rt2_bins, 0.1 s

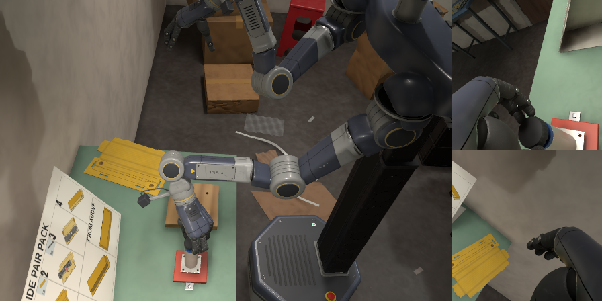R 542 -116 519, 0 0 -100, 100 0 0, 96, tips 15 -12 123, 21 106 124, 4 106 125, -13 107 122, -28 104 102. L 538 287 160, 0 0 -100, 55 -84 0, 36, tips 15 -20 124, 24 -72 125, 6 -71 126, -10 -41 66, -22 -40 59. Base. Camera 546 842 1173, -9 -66 -75, -100 6 7

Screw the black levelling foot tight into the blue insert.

0 128 128 128 128 128 128 0 128 128 128 128 128 128 128 128 128 128 128 128 128 128 128 128 128 128 128 128 125 166 129 126 128 128 126 128 128 128 127 128 128 128 128 128 128 128 128 128
